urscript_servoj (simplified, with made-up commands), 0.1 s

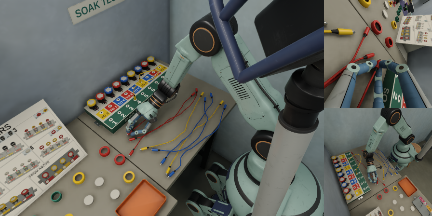R joints 2 31 117 86 56 -94, 449 187 25, 19 82 -54, 90 7 43, 6, tips 0 -12 147, 9 6 145, -8 6 146. Torso joints 169. Base. Camera -1 489 781, 43 -49 -76, -77 -64 -3
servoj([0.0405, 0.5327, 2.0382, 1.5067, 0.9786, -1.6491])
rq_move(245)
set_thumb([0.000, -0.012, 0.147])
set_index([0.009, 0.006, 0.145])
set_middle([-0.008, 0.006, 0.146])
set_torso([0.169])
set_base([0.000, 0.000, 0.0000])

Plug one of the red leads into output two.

servoj([0.0407, 0.5082, 2.0416, 1.4926, 0.9803, -1.6236])
rq_move(255)
set_thumb([0.000, 0.004, 0.138])
set_index([-0.008, -0.004, 0.134])
set_middle([0.010, -0.006, 0.133])
set_base([0.000, 0.000, -0.0001])
